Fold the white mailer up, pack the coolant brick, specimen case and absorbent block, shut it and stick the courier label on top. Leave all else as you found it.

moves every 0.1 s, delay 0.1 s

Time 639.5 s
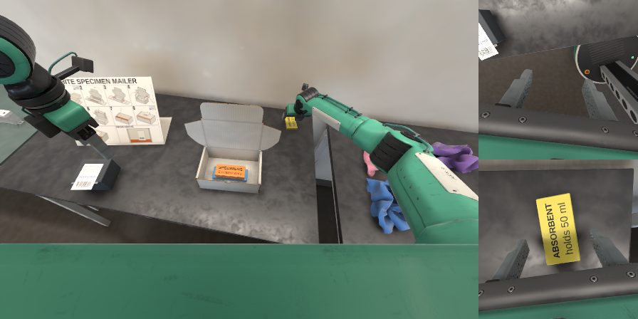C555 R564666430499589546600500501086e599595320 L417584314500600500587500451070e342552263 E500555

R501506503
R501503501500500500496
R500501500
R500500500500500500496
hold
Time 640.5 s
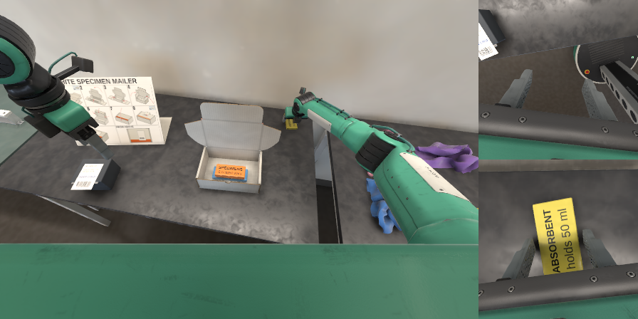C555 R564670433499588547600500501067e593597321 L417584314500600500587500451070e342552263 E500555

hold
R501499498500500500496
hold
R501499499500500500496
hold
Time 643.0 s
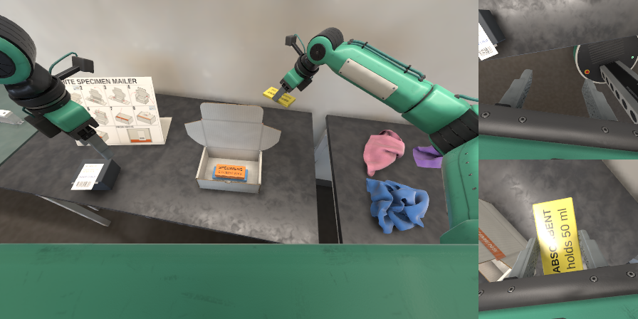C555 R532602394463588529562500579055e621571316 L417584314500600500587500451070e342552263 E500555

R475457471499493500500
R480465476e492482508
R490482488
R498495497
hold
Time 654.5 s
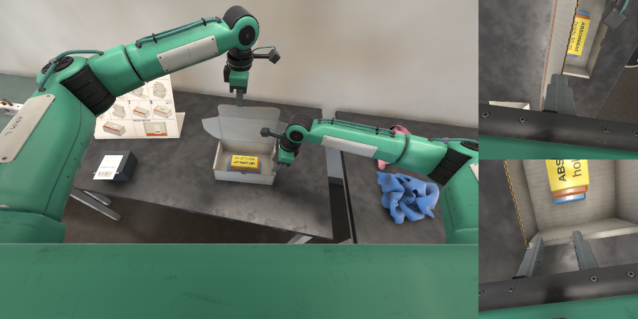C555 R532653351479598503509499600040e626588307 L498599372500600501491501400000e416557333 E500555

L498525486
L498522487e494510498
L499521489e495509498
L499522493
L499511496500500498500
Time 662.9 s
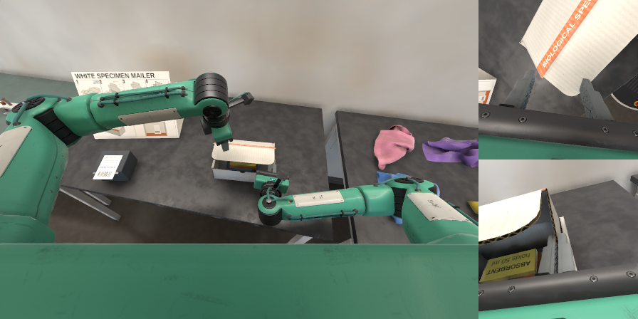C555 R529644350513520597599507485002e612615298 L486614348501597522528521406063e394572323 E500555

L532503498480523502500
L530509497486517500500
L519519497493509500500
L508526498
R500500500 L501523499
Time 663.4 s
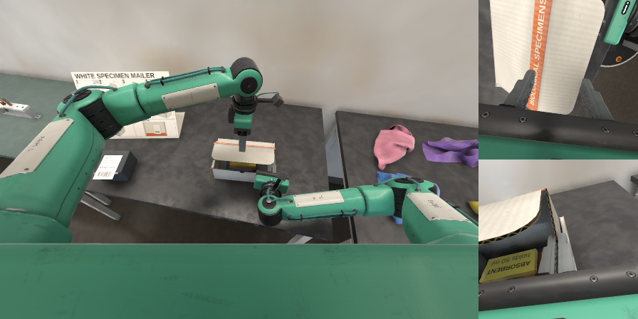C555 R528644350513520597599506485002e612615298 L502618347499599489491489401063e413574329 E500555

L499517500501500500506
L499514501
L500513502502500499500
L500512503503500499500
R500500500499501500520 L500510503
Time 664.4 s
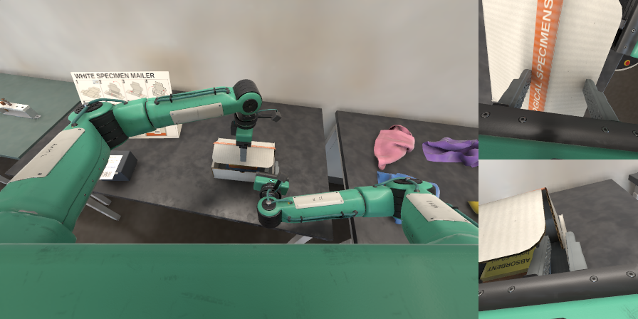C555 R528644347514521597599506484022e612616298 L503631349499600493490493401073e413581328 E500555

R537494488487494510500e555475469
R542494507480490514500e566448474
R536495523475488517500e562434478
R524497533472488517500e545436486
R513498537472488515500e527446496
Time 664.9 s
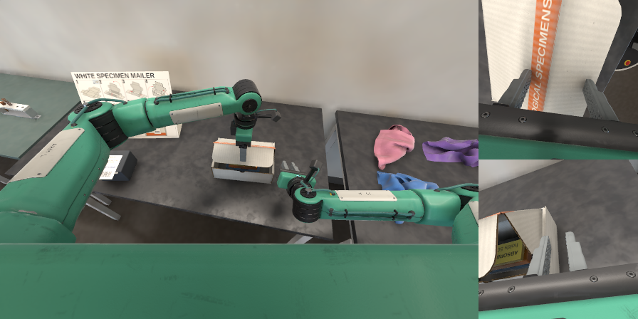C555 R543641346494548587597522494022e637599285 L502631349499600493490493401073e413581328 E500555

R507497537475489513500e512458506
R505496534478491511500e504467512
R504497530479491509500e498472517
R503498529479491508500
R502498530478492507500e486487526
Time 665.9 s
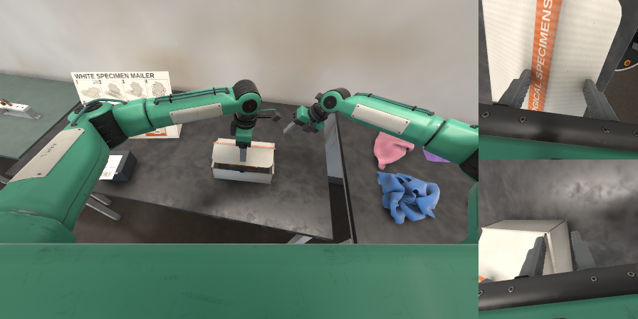C555 R546641383452587509587549494047e630577305 L502631349499600493490493401073e413581328 E500555

R454506510489495501500e450509534
R454507506495499500500e459509523
R453508505499500500500e462507519
R452509505
R460507504
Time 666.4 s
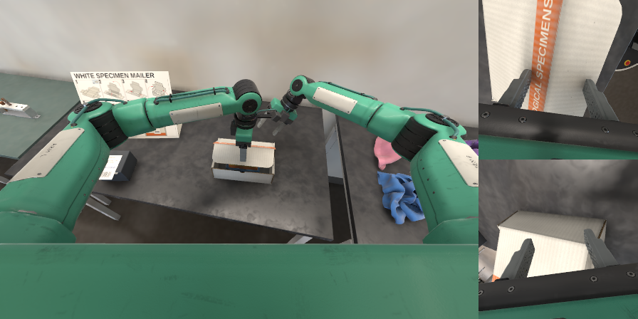C555 R522644389449585487586550492070e606582321 L503631349499600493490493401073e413581327 E500555

R479503502
R494500500
hold
hold
hold
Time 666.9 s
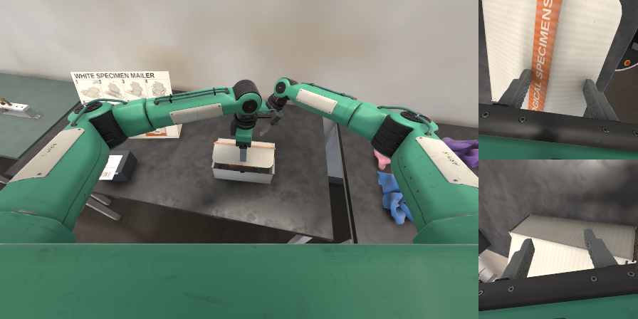C555 R512646390449585487586550492070e597583325 L503631349499600493490493401073e413581327 E500555

hold
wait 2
R492513497
R484527495
R482531491500501500500
R485527488e490512499 L499502500501500500500
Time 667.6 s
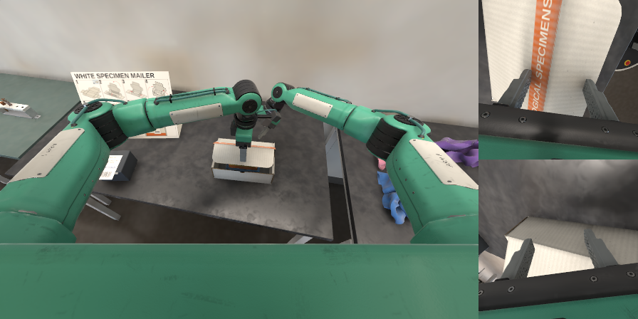C555 R508652389449585487586550492070e594587325 L503631349499600493490493401073e413581328 E500555

R492516488e496506499 L498509503504500500500
R497505491 L497516507508500499506
L498517507511500498500
L499516506514501498497
R499499498 L500512505517500498500e493501498
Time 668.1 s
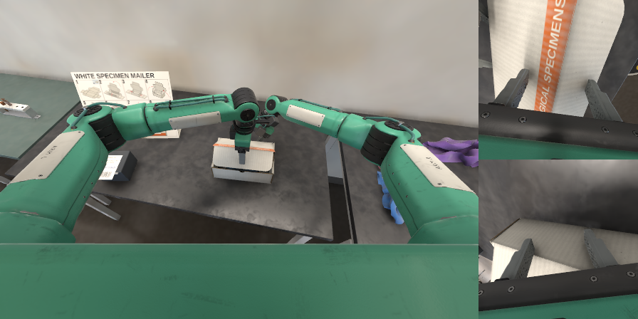C555 R504660385449585488586551491070e593590324 L502637351501600502490503401079e411583326 E500555

L500509505518500498490
L500505505519500498500
L500504504518500498490
L500507501513500499488
L499510497508500499500
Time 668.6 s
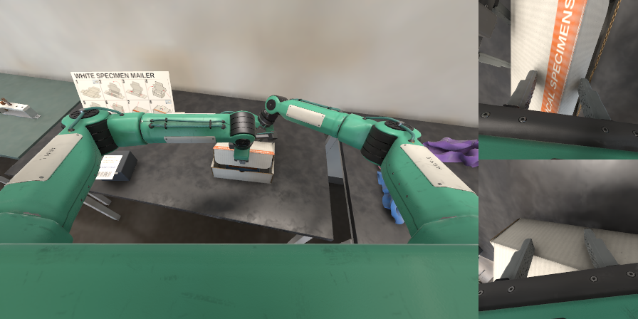C555 R504660385449585488586550491070e593590324 L502641354504594534491534406057e408584325 E500555

L499512494506500499500
L499513493504500500500
L499511492502500500500
L499508492
L499505494
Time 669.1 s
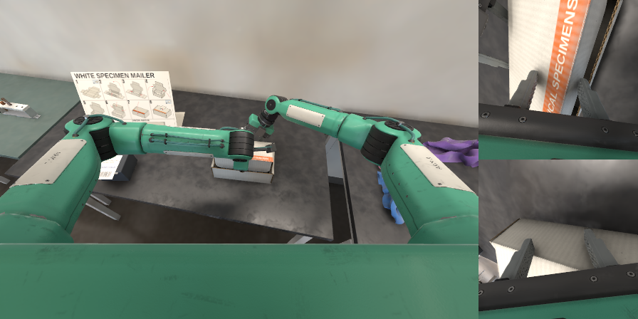C555 R504660385449585488586550491070e593590324 L502646352505590544491544411056e407588323 E500555

L499503496498500500510
L499503494491500501500
L499504492483499502513
L499505491480500503500
L499506492481500502503
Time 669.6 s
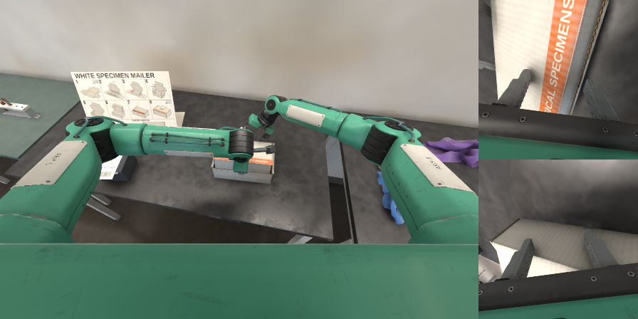C555 R504660385449585488586550491070e594590324 L502649349503595533491533406075e408589323 E500555

L499506493483500502500
L499506494485500502500
L499507496488500501500
L499508497492500501500
L499506498496500501500
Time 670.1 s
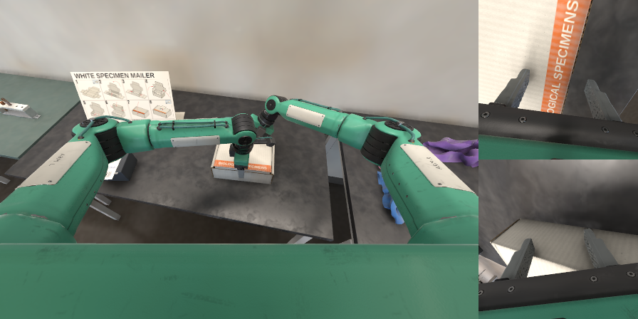C555 R504660385449585488586550491070e593590324 L501652346501600504490504401078e410590324 E500555

L499504498
hold
hold
hold
R508482507 L499486499e500492503
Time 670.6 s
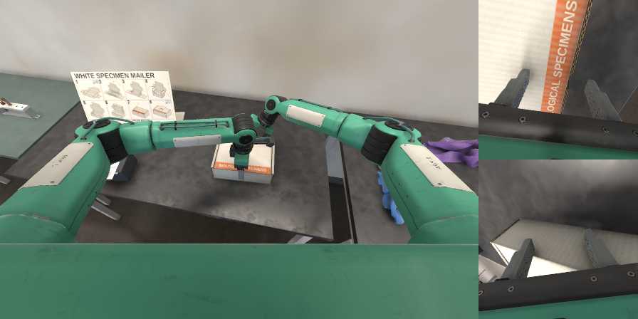C555 R504660385449585488586550491070e593590324 L501654346500600501489501401078e411591323 E500555

R516465513 L499471499e499484506
R520456511 L500464499e499482506
R522456501500500499500 L496466499499499500500e496484504
R526459484501497497500 L476472498498495500500
R531466468501494495500 L453480496496491500500
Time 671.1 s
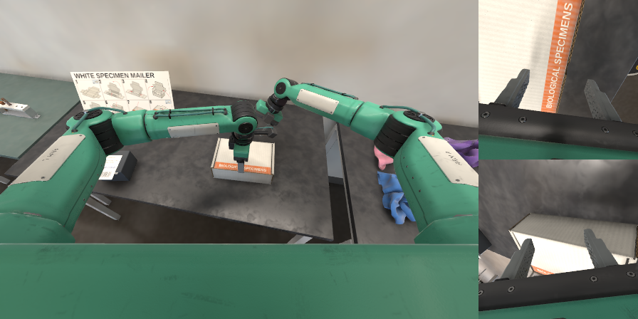C555 R513644389449585488586550491070e600581324 L501641346500600500490500401078e410584325 E500555

R533469461501492493500 L441483495493485500500
R532469460502490492500 L440483495490480500500
R533470460503489491500e530476484 L441484495489477499500
R534471461503489490500e527475484 L441485495489477498460
R534470461503489490500e526476482 L440487495489477497460
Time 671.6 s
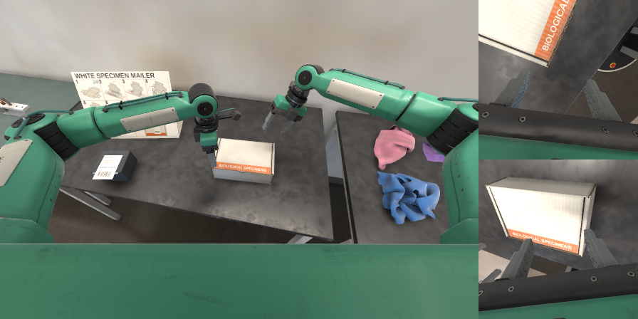C555 R531627370463592486592538506070e621569315 L472631344503599487520486403078e384580315 E500555

R533469460504488491500 L440490495490477496462
R533469460504488491500 L440494495490477496500
R534470460504489491500 L439498495490477495500
R534470461505489492500 L440502495491477494500e463493455
R534470461505488492500 L440505495492476493500e466491453
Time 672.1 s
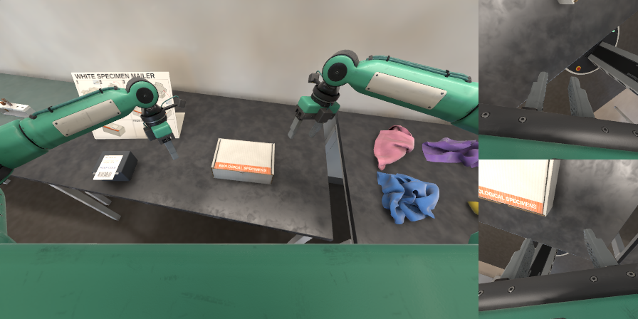C555 R549611350482598489594521528070e636558303 L439627341521594473556466425030e359577292 E500555

R534470461505488492500 L440507495493477493500e472491455
R534469461506489492500 L440509495493477492500
R534469461505491493500 L441510495494477492500
R534470461504492495500 L441510495495477491500
R535470461 L441509495496477491500
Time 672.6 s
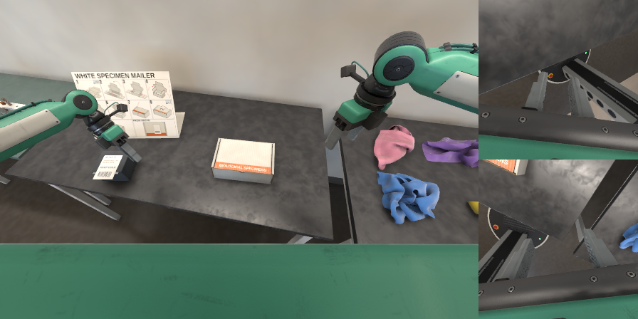C555 R568594330497600498588503547070e650551284 L407631339547585475575447461030e344572267 E500555

R532472463 L441509495497477491500
R520482477 L441509495498477490500
R507494492 L441510495499478490500
L440511497499485494500
L440510497500492497500
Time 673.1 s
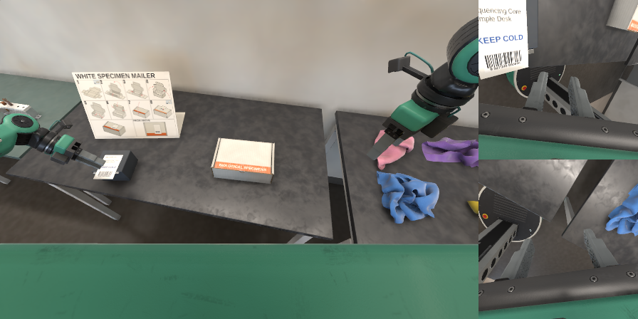C555 R581583316499600501586500551070e657550267 L374636337569573496572431496030e339567250 E500555

L441509495
R501499498 L446508494e503508515
Re499497501 L468505496
L491500499
hold
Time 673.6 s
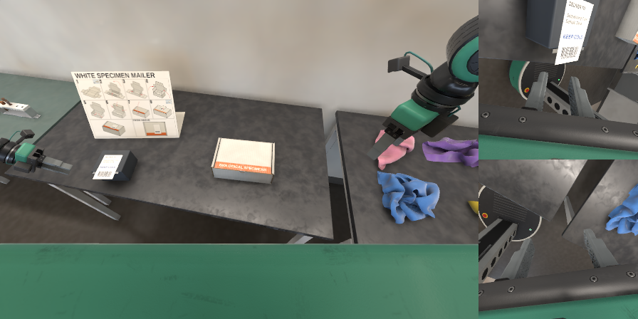C555 R581583316500600500586500551070e658549266 L346641334571570502570429501030e340569252 E500555

hold
hold
L501499499
R502499499 L502499499
hold
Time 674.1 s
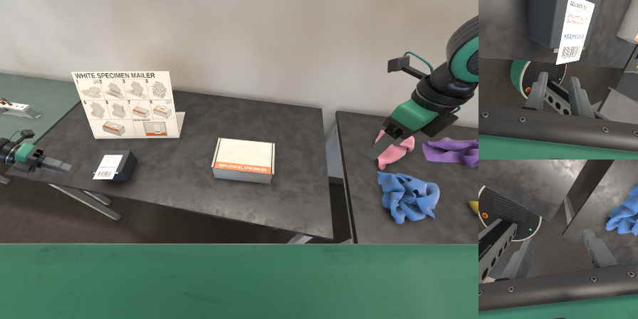C555 R581583316500600500586500551070e658549266 L346641334571571502571429501030e340569253 E500555

R502500499
L501498499
hold
L502500499
L511507500
L521514500
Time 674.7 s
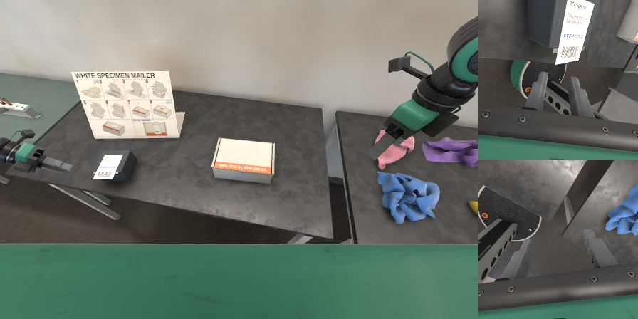C555 R582583316500600500586500551070e658549266 L346641334571571501571429501030e340569252 E500555

L525518500
L524518499
L521517499
L517515499
L513511499
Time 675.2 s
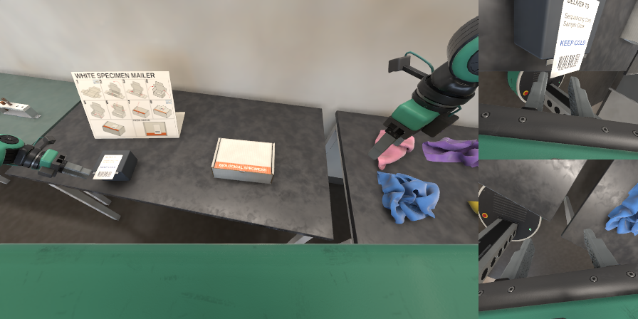C555 R581583316500600500586500551070e658549266 L358651335571571501571429501030e340571253 E500555

L508507499
L504501499
L502497499500500500470
L501494499
L501493499
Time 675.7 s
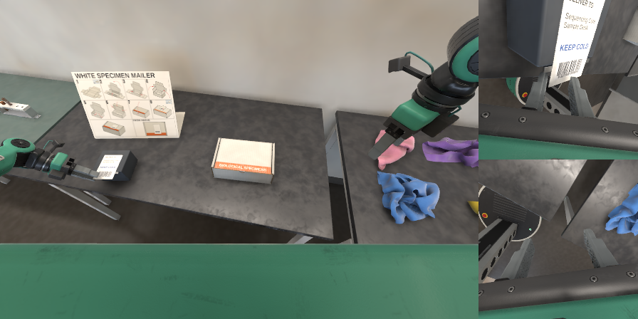C555 R581583316500600500586500551070e658549266 L361654335571571501571429501029e341572253 E500555

L501494499
L499496499
R500499499
L499498499
L499498499
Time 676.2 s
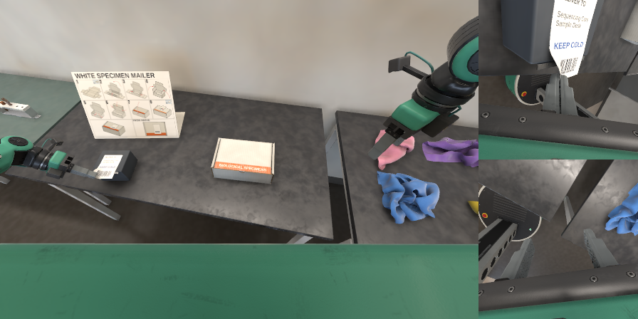C555 R581583316500600500586500551070e658549266 L362652335571570501570429501000e340571252 E500555

hold
hold
hold
L499496499
L499493499
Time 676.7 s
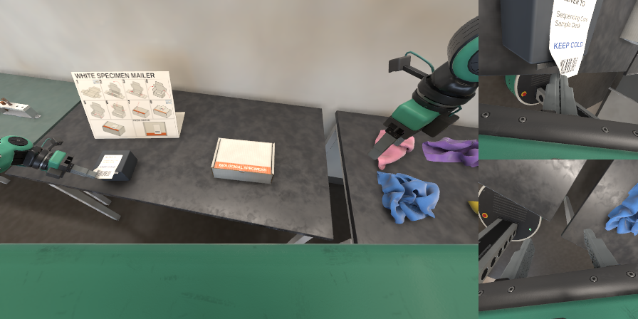C555 R581583316500600500586500551070e658549266 L362652335571570501570429501000e340571252 E500555

L499490499
L499487499
L501483499
L501479500
L501474500
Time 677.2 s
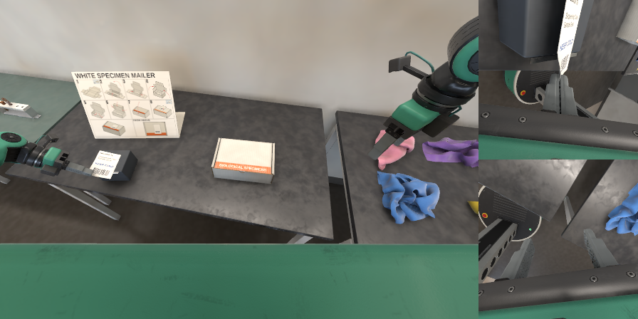C555 R582583316500600500586500551070e658549266 L362646335571571501571429501000e340569250 E500555

L501470499
L501468499
L501471499
L501483499
hold
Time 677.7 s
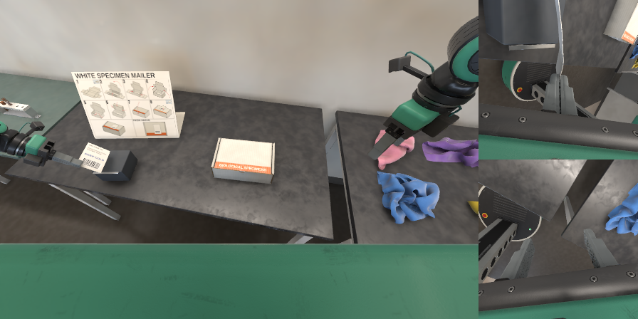C555 R582583316500600500586500551070e658549266 L362631335571571501571429501000e338564246 E500555

hold
L500499499
hold
hold
hold
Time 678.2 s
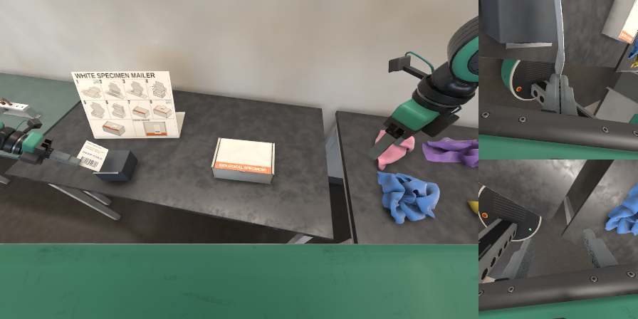C555 R582583316500600500586500551070e658549266 L362630335571571501571429501000e338563246 E500555

L500499498
hold
hold
hold
R486515512499504502500 L527498501
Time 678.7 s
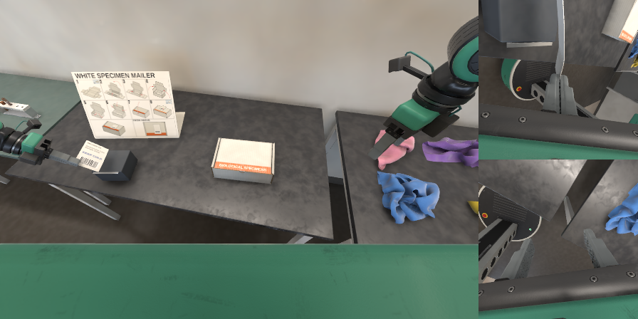C555 R582583316500600500586500551070e658549266 L361630335571571501571429501000e338563246 E500555

R471530526498508505460 L553498503
R465537533497512507460 L562500505500501500500
R465536533496515509460 L562500505500502500500
R465535531497516510460 L562499504500502500500e503507515
R465535530498516510500 L562498503501502500500e504508518
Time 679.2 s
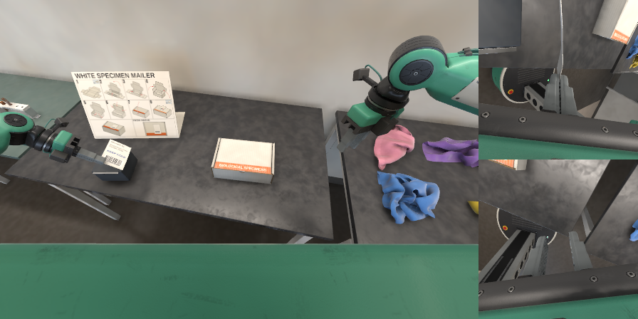C555 R567598329490599495593511536022e652552281 L385630337570571500571430501000e339565247 E500555

R465536530499516510500 L562497503501502499500e505511520
R465536532500515510500e482516527 L562499504500502499500e507515524
R465535532500515510500e482517525 L561499505500502500500e509515528
R464535532500516511500e482519523 L562499504501502500500
R465535531501516511500e481523521 L561499503501502499500
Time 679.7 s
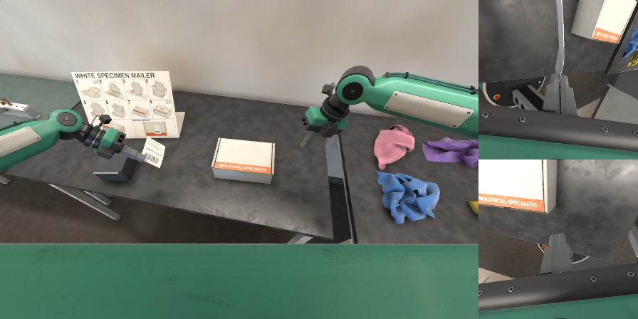C555 R547617346470595497595530508000e642560296 L419630340570571497571430498000e342570259 E500555

R465535531502514509500 L561498503500502499500
R465535532502509506500 L562498504500502500500
R467533530 L562499504500502500500
R479520518 L561499504500502500500
R493506506 L561499503e529513541
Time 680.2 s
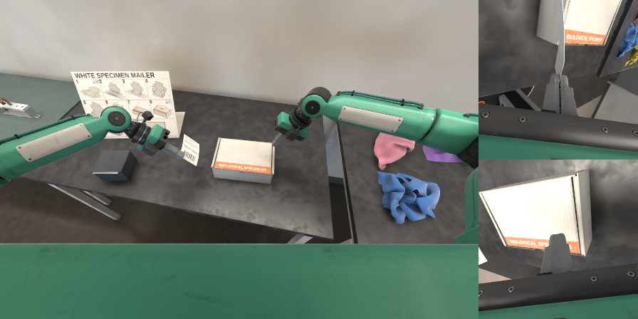C555 R528636363458591504590542490000e628572309 L452630343570571494571430495000e351580278 E500555

L562499502501502500500e532511541
L562500503501502500500e537512541
L561501504e540513539
L560502505500501499500e543512537
L560502504e544510534
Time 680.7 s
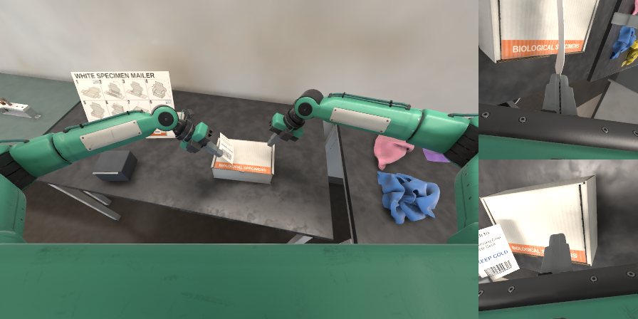C555 R526638364458591505590542490000e626573310 L486630346570571492571430493000e368587300 E500555

L556501503e544508530
L535500501
hold
R498499498
L497499499
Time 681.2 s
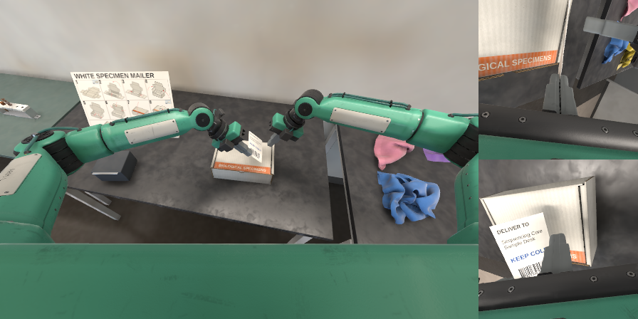C555 R526638364458590505590543490000e626573310 L508631347570571491570429492000e385590312 E500555

hold
hold
L500500500
R499499500 L499500500
hold
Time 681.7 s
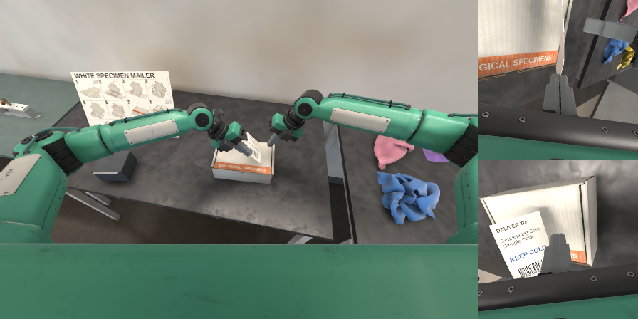C555 R526638364458591505590542490000e626574310 L508632348570571492570429492000e385590312 E500555

hold
hold
hold
L497511501500499500500
R498500499 L494522504
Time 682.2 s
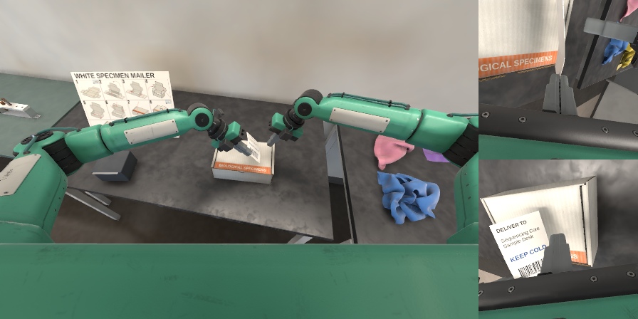C555 R526638364458591505590542490000e626574310 L508632348570571492570429492000e385590312 E500555

R488503501 L494524503
R477508503 L495520501
R474513504 L493520499
R477517503e478508514 L491520500
R483521501500499500500 L493519500
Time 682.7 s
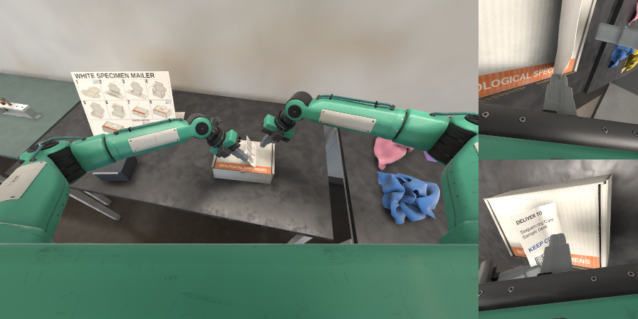C555 R518641366458591505590542490000e620576314 L505643349570571492570429493000e384596309 E500555

R489524500 L495515499
R495521499 L498509498
R498513499 L500502499
R500506499
hold
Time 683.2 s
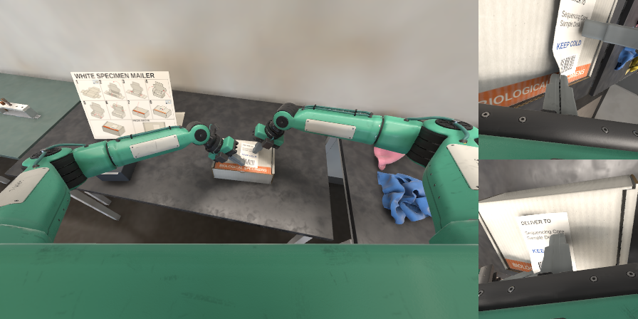C555 R512652366458590504590543491000e614582317 L502651350571570492570429493000e384599306 E500555

hold
L500497499500500500514
L499495499
R501503499 L497496499
L493496499
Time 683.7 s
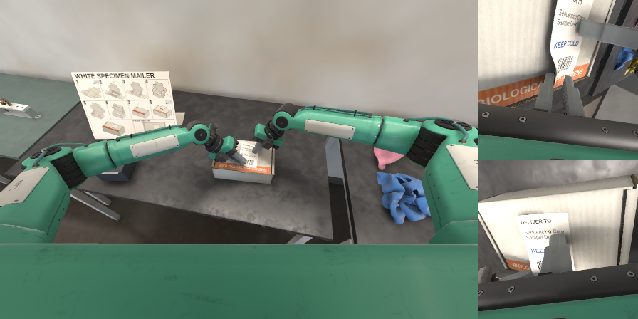C555 R512652366457590504590543491000e614582317 L502650350571570493570429493014e384599307 E500555

L482492502e488492496
R501501499 L471488504500500500536
R501496499 L462479503
R500491498500500498500 L459470501500500500500
R496491490499500491500 L457465501
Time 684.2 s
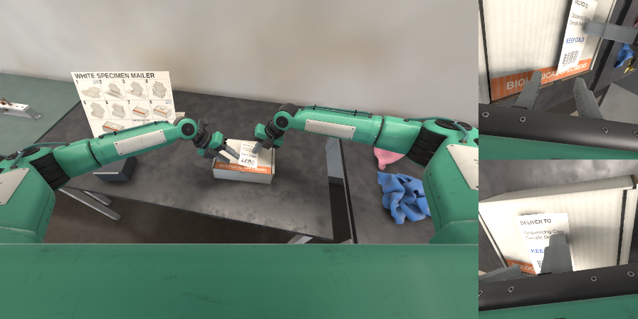C555 R512652366458590504590543491000e614582317 L491644351571570492570429493050e375594302 E500555

R492496482498500484526 L458465501
R490499479498500481500e471484521 L457466501e475478483
R490500479498500481500e467484521 L460469502
R490500478498500481500 L476480501
R491501479498499482500
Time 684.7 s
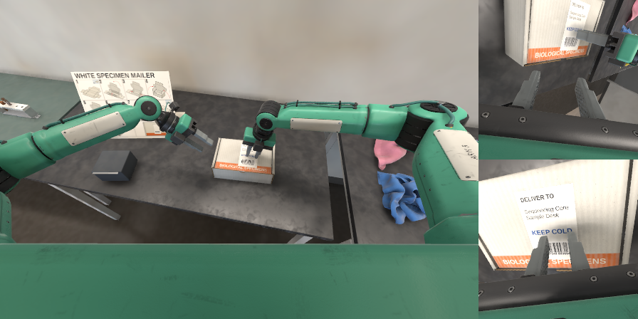C555 R509650358483599502598517490026e603574325 L468626352571570493570429493050e361582292 E500555

R496506487499500489500
R500510495
R502508499 L502499499
R501503499
R500496499
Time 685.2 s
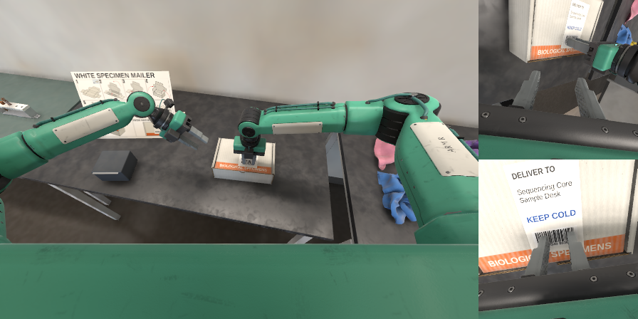C555 R506654352500600500599500489026e593574329 L466624352571570492570429493050e360582291 E500555

R501490502
R503490518
R504495531
R503503523
R502510508e495503501
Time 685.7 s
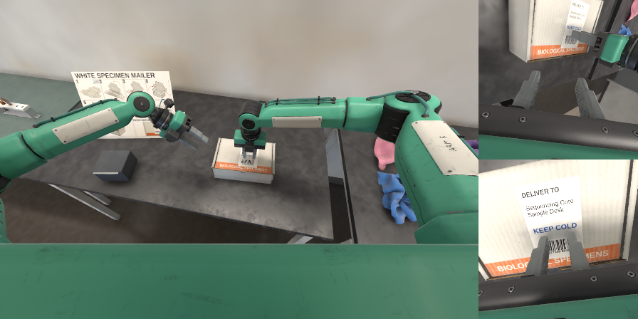C555 R507651360500600500599500489026e592573330 L466624352571570492570429493050e360582291 E500555

R502509499
hold
R501497498
R501491502
R503490518
